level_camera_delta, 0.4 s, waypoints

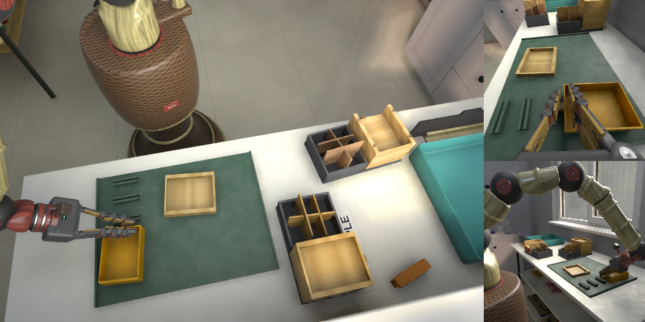R -303 799 237, 77 64 9, 11 1 -99, 18. Camera 853, -1 88 47, 100 1 0

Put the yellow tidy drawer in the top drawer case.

R502508501500500500500
